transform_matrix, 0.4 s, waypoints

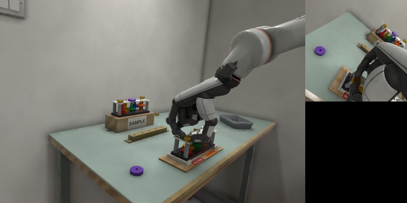R 398 324 873, -1 -1 -100, 75 66 -1, 7, tips 26 46 154, 26 85 156, 9 64 89, -14 61 80, -31 59 72. Base. Camera -83 515 1065, 97 -16 -17, -15 -99 7
matrix: -0.658 0.753 -0.007 0.398 0.753 0.658 -0.014 0.324 -0.006 -0.014 -1.000 0.873; gripper: 0.007; thumb: 0.026 0.046 0.154; index: 0.026 0.085 0.156; middle: 0.009 0.064 0.089; ring: -0.014 0.061 0.080; little: -0.031 0.059 0.072
base: 0.000 0.000 0.000

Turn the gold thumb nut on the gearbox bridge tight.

matrix: -0.654 0.756 -0.007 0.398 0.756 0.654 -0.011 0.324 -0.004 -0.012 -1.000 0.873; gripper: 0.009; thumb: 0.026 0.044 0.154; index: 0.026 0.086 0.156; ring: -0.014 0.061 0.079
